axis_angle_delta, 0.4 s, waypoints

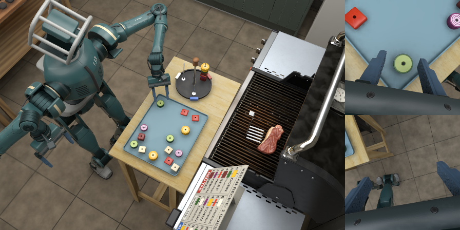R 303 -361 285, 29 -1 -96, 0 -100 1, 110. L 404 180 62, 40 -41 -82, -71 -70 0, 54. Base. Camera 943 -515 1453, -27 40 -87, 83 56 0

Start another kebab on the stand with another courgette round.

right position: 0.0 0.0 0.0
left position: -0.3 -0.7 -0.7; rotation: 0.28 0.08 0.96 0.6
